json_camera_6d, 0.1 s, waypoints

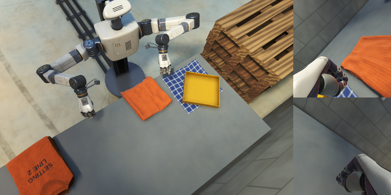R -327 103 1103, 7 61 79, 33 73 -59, 0, tips 11 45 124, 21 47 124, 4 53 126, -13 51 122, -28 53 109. L 105 -181 1257, 1 55 83, -16 -82 55, 0, tips 15 -44 123, 21 -52 126, 5 -49 125, -12 -51 121, -28 -88 109. Base. Camera 2006, 2 -40 -91
{"right": {"position": [-0.327, 0.103, 1.103], "rotation": [0.941, -0.302, 0.150, 0.330, 0.733, -0.594], "gripper": 0.000, "thumb": [0.011, 0.045, 0.124], "index": [0.021, 0.047, 0.124], "middle": [0.004, 0.053, 0.126], "ring": [-0.013, 0.051, 0.122], "little": [-0.028, 0.053, 0.109]}, "left": {"position": [0.105, -0.181, 1.257], "rotation": [-0.987, 0.140, -0.080, -0.161, -0.822, 0.547], "gripper": 0.000, "thumb": [0.015, -0.044, 0.123], "index": [0.021, -0.052, 0.126], "middle": [0.005, -0.049, 0.125], "ring": [-0.012, -0.051, 0.121], "little": [-0.028, -0.088, 0.109]}, "base": [0.000, 0.000, 0.000]}

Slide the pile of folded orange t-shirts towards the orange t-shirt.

{"right": {"position": [-0.327, 0.102, 1.104], "rotation": [0.941, -0.303, 0.154, 0.333, 0.735, -0.590], "gripper": 0.000, "thumb": [0.034, 0.055, 0.120], "index": [0.023, 0.072, 0.128], "middle": [0.004, 0.062, 0.128], "ring": [-0.013, 0.056, 0.123], "little": [-0.029, 0.054, 0.110]}, "left": {"position": [0.105, -0.181, 1.257], "rotation": [-0.988, 0.135, -0.077, -0.156, -0.827, 0.541], "gripper": 0.000, "thumb": [0.017, -0.058, 0.117], "index": [0.020, -0.041, 0.122], "middle": [0.004, -0.046, 0.123], "ring": [-0.012, -0.051, 0.122], "little": [-0.027, -0.089, 0.109]}, "base": [0.000, 0.000, 0.000]}
